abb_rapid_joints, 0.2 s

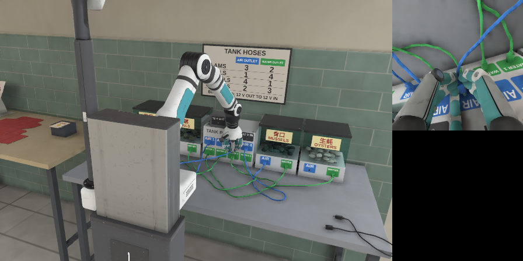R joints 14 31 101 6 35 -37, 647 -134 105, 24 0 -97, 93 31 23, 11, tips 0 -11 145, 13 -2 144, 12 10 146, -12 7 144, -6 -3 141. Torso joints 619. Base. Camera -838 -469 751, 88 32 -34, 35 -94 2
MoveAbsJ [14.3,30.9,100.6,5.9,35.3,-36.5], vmax, fine, tool0;
g_MoveTo 11.4;
Set_thumb [0.0,-11.4,144.6];
Set_index [12.8,-2.2,144.1];
Set_middle [12.4,9.8,145.6];
Set_ring [-12.2,6.6,143.9];
Set_little [-6.1,-3.2,141.2];
Set_torso [619.4];
Set_base [0.0,0.0,0.0];

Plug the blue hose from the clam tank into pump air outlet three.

MoveAbsJ [14.6,29.8,102.3,8.3,31.8,-38.8], vmax, fine, tool0;
g_MoveTo 0.0;
Set_thumb [0.0,0.6,136.7];
Set_index [-5.6,2.2,131.6];
Set_middle [-3.6,-4.8,132.4];
Set_ring [3.6,-4.9,131.8];
Set_little [6.4,1.8,132.2];
Set_base [0.2,0.0,0.0];
